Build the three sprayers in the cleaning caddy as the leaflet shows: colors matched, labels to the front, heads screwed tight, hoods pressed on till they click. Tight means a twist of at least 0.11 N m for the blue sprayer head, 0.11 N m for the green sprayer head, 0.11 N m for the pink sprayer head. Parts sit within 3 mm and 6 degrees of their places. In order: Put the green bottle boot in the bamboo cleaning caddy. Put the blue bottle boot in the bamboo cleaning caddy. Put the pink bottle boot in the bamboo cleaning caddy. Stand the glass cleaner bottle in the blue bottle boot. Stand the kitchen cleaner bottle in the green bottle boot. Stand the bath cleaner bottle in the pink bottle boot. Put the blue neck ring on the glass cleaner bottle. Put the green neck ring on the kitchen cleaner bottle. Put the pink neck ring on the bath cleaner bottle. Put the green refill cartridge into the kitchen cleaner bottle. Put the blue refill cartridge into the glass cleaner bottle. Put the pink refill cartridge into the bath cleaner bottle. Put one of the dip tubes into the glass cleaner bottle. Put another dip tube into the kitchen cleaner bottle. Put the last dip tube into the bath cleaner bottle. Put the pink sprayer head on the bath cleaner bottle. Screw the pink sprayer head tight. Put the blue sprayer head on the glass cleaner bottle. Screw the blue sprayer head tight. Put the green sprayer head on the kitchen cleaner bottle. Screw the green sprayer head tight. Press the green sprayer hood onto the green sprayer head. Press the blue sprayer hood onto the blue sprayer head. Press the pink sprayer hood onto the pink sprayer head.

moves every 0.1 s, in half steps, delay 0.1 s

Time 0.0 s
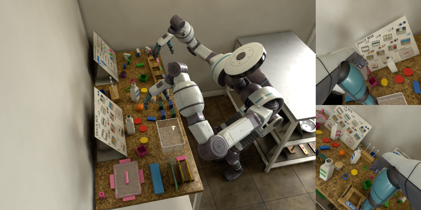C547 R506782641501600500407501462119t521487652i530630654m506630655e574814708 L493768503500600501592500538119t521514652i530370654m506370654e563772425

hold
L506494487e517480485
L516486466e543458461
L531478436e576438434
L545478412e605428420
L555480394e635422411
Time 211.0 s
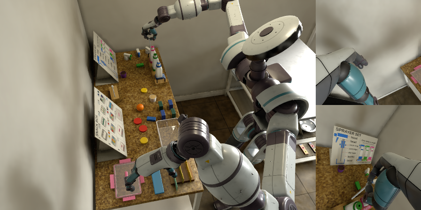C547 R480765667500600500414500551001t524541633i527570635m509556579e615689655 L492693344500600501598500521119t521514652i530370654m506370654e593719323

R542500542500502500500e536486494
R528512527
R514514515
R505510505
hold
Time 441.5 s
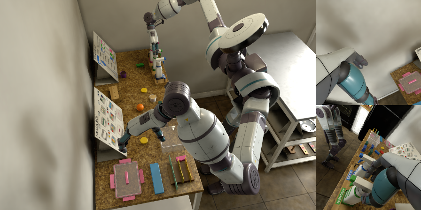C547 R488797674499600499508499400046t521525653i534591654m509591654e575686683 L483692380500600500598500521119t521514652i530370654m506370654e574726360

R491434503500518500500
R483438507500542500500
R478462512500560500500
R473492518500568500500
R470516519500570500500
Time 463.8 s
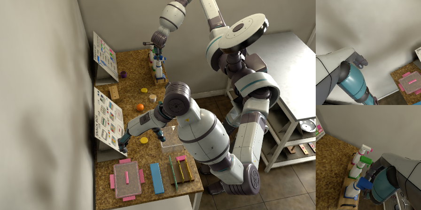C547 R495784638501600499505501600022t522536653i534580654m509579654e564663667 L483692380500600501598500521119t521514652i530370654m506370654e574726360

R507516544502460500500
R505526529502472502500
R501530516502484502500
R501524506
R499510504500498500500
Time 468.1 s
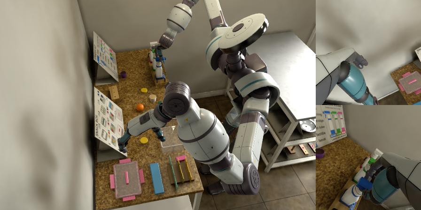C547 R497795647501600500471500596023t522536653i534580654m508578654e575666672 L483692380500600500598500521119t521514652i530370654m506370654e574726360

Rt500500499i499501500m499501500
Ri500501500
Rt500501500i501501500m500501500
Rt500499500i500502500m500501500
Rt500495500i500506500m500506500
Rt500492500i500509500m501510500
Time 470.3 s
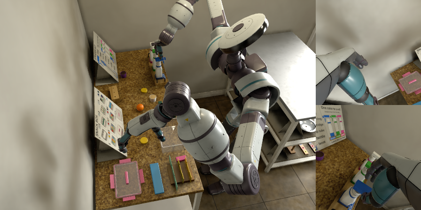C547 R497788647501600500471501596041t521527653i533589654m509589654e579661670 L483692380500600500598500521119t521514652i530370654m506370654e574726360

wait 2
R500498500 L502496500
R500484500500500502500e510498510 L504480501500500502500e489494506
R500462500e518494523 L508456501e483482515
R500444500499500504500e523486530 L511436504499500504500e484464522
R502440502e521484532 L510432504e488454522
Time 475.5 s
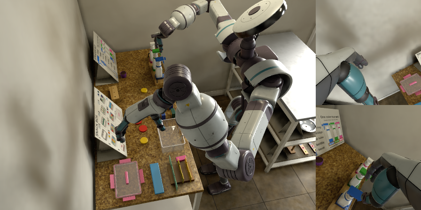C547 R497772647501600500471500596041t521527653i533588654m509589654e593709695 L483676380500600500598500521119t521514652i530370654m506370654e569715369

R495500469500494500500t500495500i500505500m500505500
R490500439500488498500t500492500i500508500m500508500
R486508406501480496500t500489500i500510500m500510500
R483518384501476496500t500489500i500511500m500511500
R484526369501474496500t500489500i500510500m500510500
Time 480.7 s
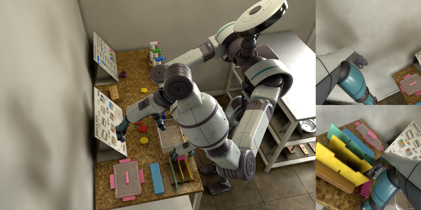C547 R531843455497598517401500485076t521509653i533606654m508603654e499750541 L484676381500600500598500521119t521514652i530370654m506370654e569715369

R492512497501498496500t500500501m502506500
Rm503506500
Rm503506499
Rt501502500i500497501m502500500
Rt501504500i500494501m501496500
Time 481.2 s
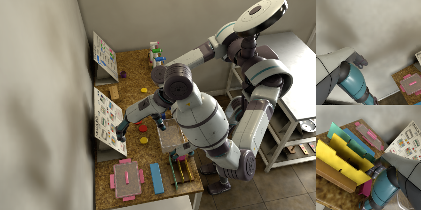C547 R532844455496599516401498485076t521509654i533606654m508605655e500751540 L484676381500600500598500521119t521514652i530370654m506370654e569715369

Ri500495500m501495500
Rt500504500i500496500m501495500
Rt500504500i500495500m501495500
Rt500504500i500495500m501495500
Rt500504500i500495500m501495500
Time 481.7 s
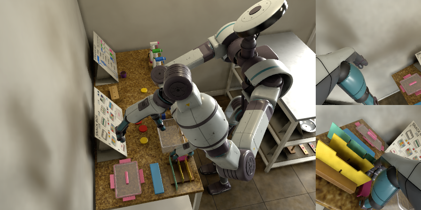C547 R531844454496599517401499485063t522514653i533598655m508596655e500751540 L483676380500600500598500521119t521514652i530370654m506370654e569715369

Rt500499500i500495500m501500500
Ri500495500
R494502499i500494500
R494496499t500506499i500499499m500497499
R494480499t501513499i500497499m500495498
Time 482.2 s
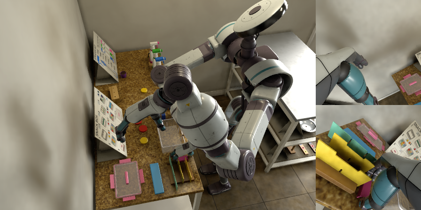C547 R531845454497598517401500484061t521511653i533592655m509594655e500751540 L483676380500600500598500521119t521514652i530370654m506370654e569715369

R494456499t501520498i500495499m500493498
R496426499i499493499m500492498
R498402502t501519499i499491499m500490498e482450511
R489386502500496500500e479438519
R473386504500490500500e475426528
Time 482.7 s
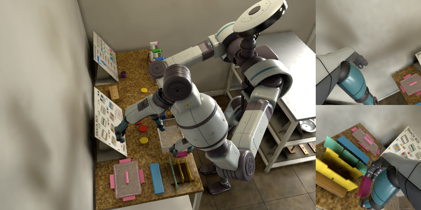C547 R530828454498599517401501484058t522515653i534593655m509593654e497743542 L483676380500600500598500521119t521514652i530370654m506370654e569715369

R438410508502476498500t501518498e468418555
R407444513502464498500
R383484519500458498500
R375510521500454500500
R373524521498454500500
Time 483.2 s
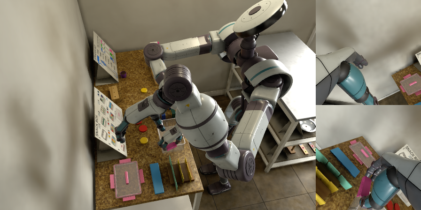C547 R509812457494598517409501458058t522515653i534593655m509593654e490724558 L483676380500600500598500521119t521514652i530370654m506370654e569715369

R375528519498454500500
R389548518498458500500
R408572515498466500500
R439588512498478500500
R462590506496486499500
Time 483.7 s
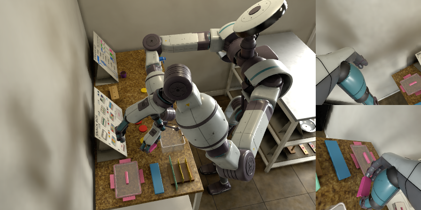C547 R482825461488598514430502429057t522515653i534593655m509593654e488721578 L483676380500600500598500521119t521514652i530370654m506370654e569715369

R483582503
R493570503
R500552502
R500540502500500502500
R500522500
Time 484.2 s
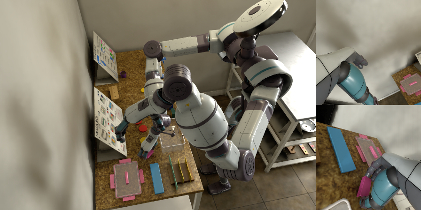C547 R478842462488599512433501426057t522515653i534593655m509593654e489733578 L483676380500600500598500521119t521514652i530370654m506370654e569715369

hold
R500500500
hold
hold
hold
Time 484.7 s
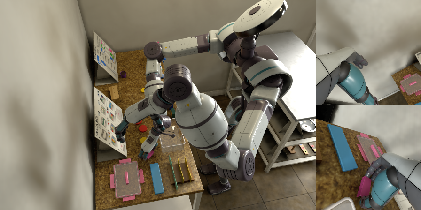C547 R478844462487599512433500426057t522515653i534593655m509593654e490735578 L483676380500600500598500521119t521514652i530370654m506370654e569715369

R502500500498500500500
R506500501496500501500
R508500503495500503500
R506502503
R502504502
R500506500
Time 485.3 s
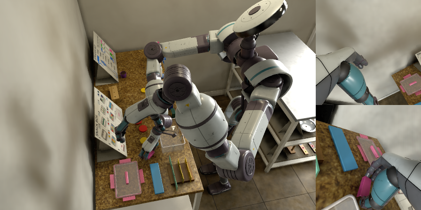C547 R479844462486599509433497426057t522515653i534593655m509593654e490736580 L483676380500600500598500521119t521514652i530370654m506370654e569715369

hold
hold
hold
Rt502518498i499491498
hold
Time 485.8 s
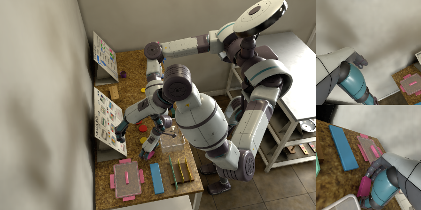C547 R479844462486599509433498426057t522515653i534593655m509593654e490736580 L483676380500600500598500521119t521514652i530370654m506370654e569715369

Rt501509499i499495499m500495499
Rt499500500i500500501m500501500
Ri500501500
Rt499500500i500501500m500501500
Rt501500500i500501500m500501500
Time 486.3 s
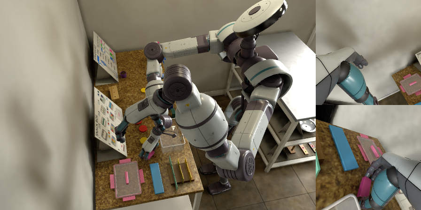C547 R479844462486599509433498426061t521513653i534594655m509594655e490736580 L483676380500600500598500521119t521514652i530370654m506370654e569715369

Rt500499500i500502500m500501500
Rt500496500i500505500m500505500
Rt500493500i500511500m500511500
Rt500495500
Rt500499500
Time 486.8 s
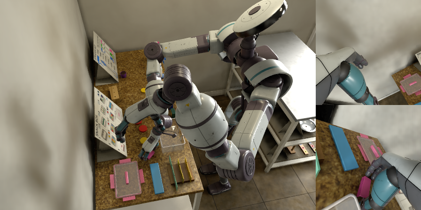C547 R479844462486599509433498426074t521508653i534602655m509602655e490736580 L483676380500600500598500521119t521514652i530370654m506370654e569715369

Rt500502500
Rt500503500
R500484500500502500500
R500458500
R500428500498512498500
R500412498497532495500
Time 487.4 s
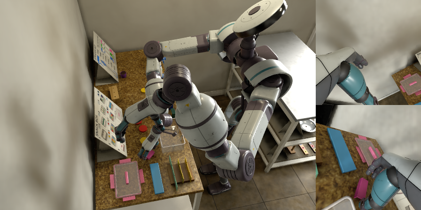C547 R479839462486599509432497427076t521510653i534606655m509606655e489734580 L483676380500600500598500521119t521514652i530370654m506370654e569715369

R498420498497550495500
R499444496497560495500
R499468496495566495500
R496484497494568497500
R496494499494568497500
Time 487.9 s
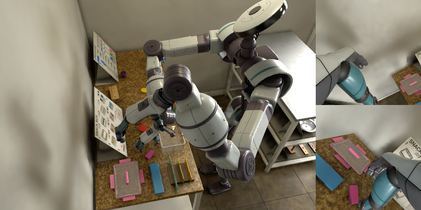C547 R479823462496600509406499467076t521510653i534606655m509606655e489731577 L483677380500600500598500521119t521514652i530370654m506370654e569715369

R500500498494568497500
R500504498494568499500
R500510498496568501500
R500516500496564501500
R500522500496558501500e516536456
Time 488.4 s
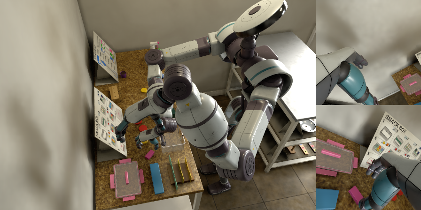C547 R479824462502600503404501526076t521510653i534606655m509606655e491741566 L483676380500600500598500521119t521514652i530370654m506370654e569715369

R500528500495550503500e511516457
R500536500497542504500e511510459
R500540500500530502500
R500542498500516500500
R500530498500508502500
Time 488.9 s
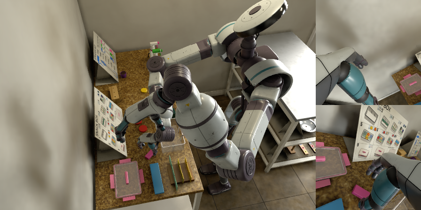C547 R479833462502600500420502560076t521510653i534606655m509606655e494747557 L483676380500600500598500521119t521514652i530370654m506370654e569715369

hold
hold
hold
hold
hold
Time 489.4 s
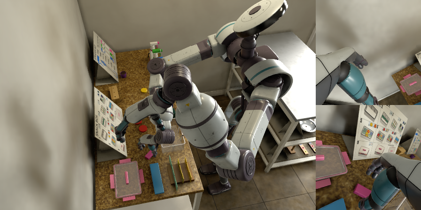C547 R479835462501600499421501561076t521510653i534606655m509606655e495749555 L483676380500600500598500521119t521514652i530370654m506370654e569715369

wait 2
Rt500503500i500497500m500496500
Rt500506500i500494500m500493500
Rt500509500i500491500m500490500
Rt500511500i500490500m500489500
R500502500t500510500i500495500m500495500
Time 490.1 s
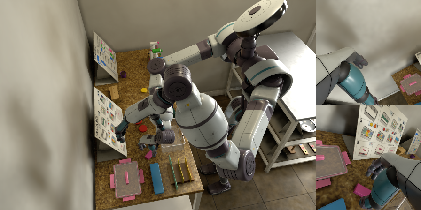C547 R479835461501600499421501561061t522516653i534598655m509598655e495749555 L483676380500600500598500521119t521514652i530370654m506370654e569715369

Rt500503500i500495500m500496500
Rt500502500i500497500m500498500
hold
Rt500507499i499496499m500496499
Rt500502500i500499500m500499500
R504506501
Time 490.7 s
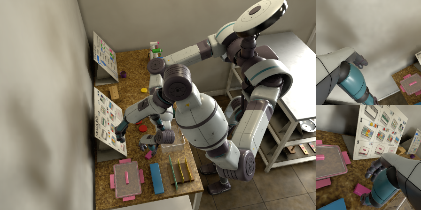C547 R479836461501600499421501561046t522524653i534591655m509591654e495749555 L483676380500600500598500521119t521514652i530370654m506370654e569715369

R508518503500496498500i500501500m500502500
R508530503
R504536503
R502536500
R500530500
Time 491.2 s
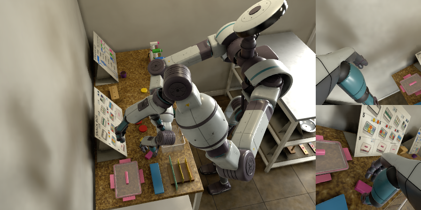C547 R480841462502600500420502560046t522525653i534591654m509592654e496752555 L483676380500600500598500521119t521514652i530370654m506370654e569715369

R500518500
hold
R500502500
hold
hold
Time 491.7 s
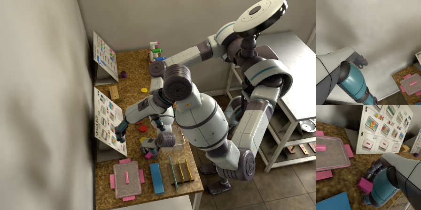C547 R481845462502600500420502560046t522525653i534591654m509592654e497754555 L483676380500600500598500521119t521514652i530370654m506370654e569715369

Rt500504500i500497500m500497500
Rt500506500i500496500m500496500
Ri500496500m500496500
Rt500505500i500496500m500496500
Rt500504500i500496500m500496500
Rt500504500i500496500m500496500
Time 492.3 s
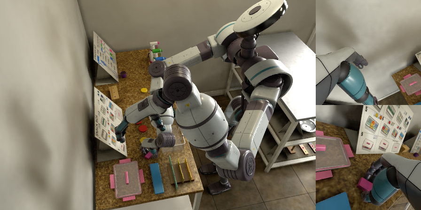C547 R481845462502600500420502560035t522531653i534586654m509587654e497754555 L483676380500600500598500521119t521514652i530370654m506370654e569715369

Rt500504500i500496500m500496500
Rt499504500i500496500m500496500
Rt499501500i500495500m500496500
Rt500506498i500498499m500498499
Rt502521494i499492498m500492497
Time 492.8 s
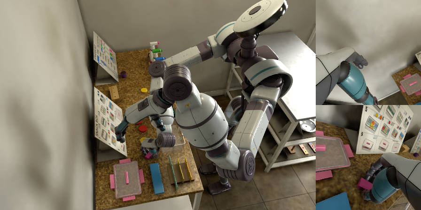C547 R480845462502600500420502560026t521535654i534581655m509582655e497754555 L483676380500600500598500521119t521514652i530370654m506370654e569715369

Rt504534487i498486495m499487494
Rt504536486i498483494m499484493
R500498500i497481494m499483493
R502484502
R501462504
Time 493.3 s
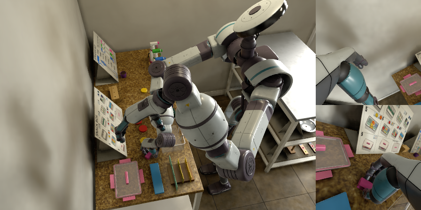C547 R481845462502600500420502560023t522538653i534581654m509581654e497754555 L483676380500600500598500521119t521514652i530370654m506370654e569715369

R499436520
R499418544498504500500
R497412575500508500500e470434572
R501420600500510498500e465390577
R500432620502510498500e468364580
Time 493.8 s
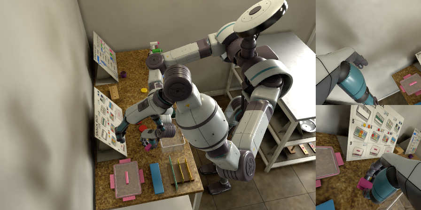C547 R481829470501600498421502562022t522538653i533581654m509581654e492744565 L483676380500600500598500521119t521514652i530370654m506370654e569715369

R498442630502512498500e481372590
R500454634502512498500e493400598
R501462636503512496500e501430612
R499464636503514496500
R501468638503514496500
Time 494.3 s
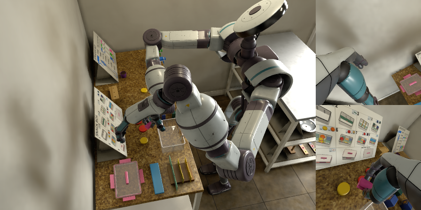C547 R481814502500600498427501569022t522538653i533581654m509581654e488716589 L483676380500600500598500521119t521514652i530370654m506370654e569715369

R499464636502512498500
R499466636502512498500
R501466636502514500500
R501468636502514500500e555472629
R501466636500512498500e567470629
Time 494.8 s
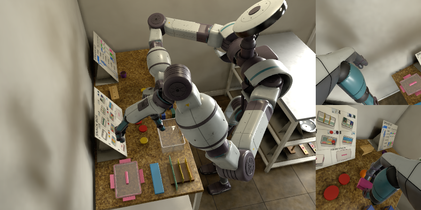C547 R481806538500600499436501577022t522538653i533581654m509581654e497709623 L483676380500600500598500521119t521514652i530370654m506370654e569715369

R500466634500512498500
R502466634502512498500
R502466634502512500500
R502466634502512500500
R502468634502514500500
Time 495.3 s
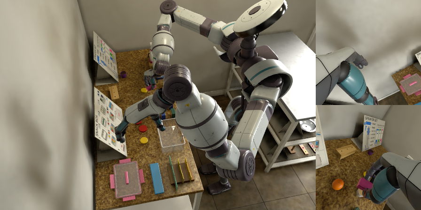C547 R481797572500600499444501583022t522538653i533581654m509581654e519704656 L483676380500600500598500521119t521514652i530370654m506370654e569715369

R500466632502512500500
R500466632502512500500
R500466634502512500500
R502466634502512500500
R502466634502512500500
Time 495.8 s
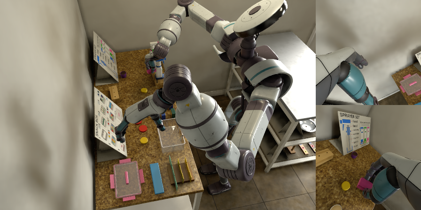C547 R482788607500600499454501589022t522538653i533581654m509581654e550708681 L483676380500600500598500521119t521514652i530370654m506370654e569715369

R500466632502514500500
R500466632502514500500
R500466632502512500500
R500468634502512500500e594534520
R500468634502512500500e582534518
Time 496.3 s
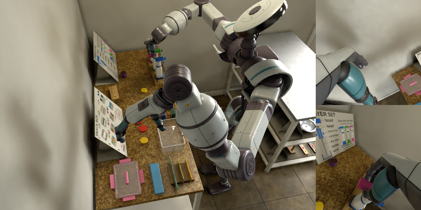C547 R482778642501600500464500593022t522538653i533581654m509581654e579716693 L483676380500600500598500521119t521514652i530370654m506370654e569715369

R500468634502512502500e571536512
R500468634502512502500e562528506
R502480634502512500500e550522504
R502498632502512500500e544514503
R498516621502512502500e534512502
